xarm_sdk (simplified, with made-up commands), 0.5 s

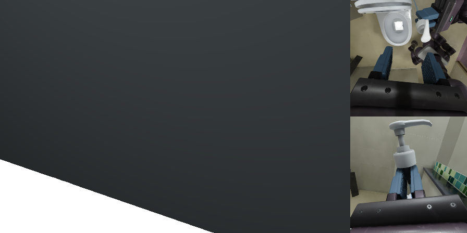R 606 -233 143, 63 69 36, 59 -73 35, 11. L 613 -179 290, 3 -6 -100, -86 -51 0, 56. Camera 1535 -676 911, -80 24 -55, 32 95 -5
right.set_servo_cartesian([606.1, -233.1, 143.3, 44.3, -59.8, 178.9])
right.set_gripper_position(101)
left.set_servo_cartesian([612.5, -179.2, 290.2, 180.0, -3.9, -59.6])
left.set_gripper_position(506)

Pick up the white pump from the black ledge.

right.set_servo_cartesian([622.4, -198.3, 140.5, 5.1, -72.6, 197.2])
right.set_gripper_position(0)
left.set_servo_cartesian([618.2, -194.6, 245.9, 180.1, 0.1, -60.1])
